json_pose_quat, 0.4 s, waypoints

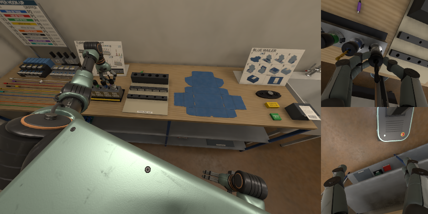R 226 -258 47, 1 0 -100, 1 100 0, 126, tips 0 -75 146, 12 74 147, -12 74 147. L 510 619 182, 0 0 -100, 57 -82 0, 26, tips 0 26 145, 12 -16 146, -12 -17 146. Base. Head 24 57. Camera 116 30 737, 50 23 -84, 41 -91 0
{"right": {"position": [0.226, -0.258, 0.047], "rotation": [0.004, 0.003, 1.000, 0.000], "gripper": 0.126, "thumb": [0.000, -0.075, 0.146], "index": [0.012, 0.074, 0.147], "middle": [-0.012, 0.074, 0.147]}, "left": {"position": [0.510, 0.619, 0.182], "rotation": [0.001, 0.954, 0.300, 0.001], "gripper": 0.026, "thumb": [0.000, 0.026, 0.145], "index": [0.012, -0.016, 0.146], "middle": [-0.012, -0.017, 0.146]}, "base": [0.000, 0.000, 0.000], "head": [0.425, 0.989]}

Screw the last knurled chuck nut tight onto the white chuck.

{"right": {"position": [0.226, -0.257, 0.047], "rotation": [0.005, 0.003, 1.000, 0.000]}, "left": {"position": [0.510, 0.618, 0.169], "gripper": 0.011, "thumb": [0.000, 0.002, 0.135], "index": [0.012, 0.003, 0.138], "middle": [-0.012, 0.003, 0.138]}, "head": [0.423, 0.989]}
